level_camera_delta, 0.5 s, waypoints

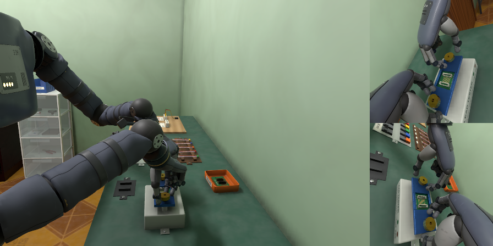R -43 356 610, 0 100 -1, 44 1 90, 41, tips 14 19 124, 24 75 125, 6 75 125, -10 40 62, -21 40 57. L -57 354 730, 0 100 0, -82 0 57, 41, tips 15 -18 124, 24 -75 125, 6 -75 125, -10 -40 63, -22 -40 57. Base. Camera 446, 1 24 97, 100 -4 0

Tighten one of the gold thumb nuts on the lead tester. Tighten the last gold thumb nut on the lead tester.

R501499501501375501501t500499500i500500500m501500500r500500503l500500502 L501501499500374500501t500500500i500500500m500500500r500500503l500500502 B500500500
